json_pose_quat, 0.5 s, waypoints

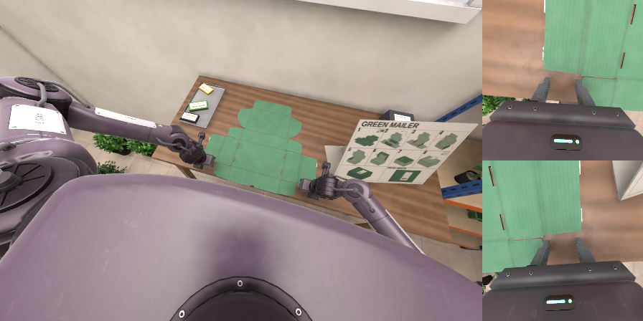R 375 -215 843, 26 0 -97, 1 -100 0, 50. L 368 265 844, 26 0 -97, 1 -100 0, 50. Base. Camera 112 17 1557, 40 12 -91, 28 -96 0
{"right": {"position": [0.375, -0.215, 0.843], "rotation": [0.001, -0.992, -0.005, -0.129], "gripper": 0.050}, "left": {"position": [0.368, 0.265, 0.844], "rotation": [0.001, -0.992, -0.004, -0.129], "gripper": 0.050}, "base": [0.000, 0.000, 0.000]}

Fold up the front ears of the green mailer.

{"right": {"position": [0.374, -0.201, 0.836], "rotation": [0.001, -0.992, -0.005, -0.130]}, "left": {"position": [0.368, 0.252, 0.836], "rotation": [0.001, -0.991, 0.003, -0.131]}}
